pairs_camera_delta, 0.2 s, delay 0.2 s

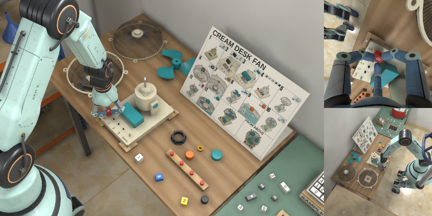R -201 13 1363, 0 57 82, 74 -55 38, 20, tips 0 -17 132, 17 8 133, -17 9 132. Base. Camera 1168, 0 -58 -81

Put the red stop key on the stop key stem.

position x=+0 y=+2 z=+3 grip=-15 thumb thumb_x=+0 thumb_y=+2 thumb_z=-2 index index_x=-7 index_y=-2 index_z=-4 middle middle_x=+7 middle_y=-3 middle_z=-4
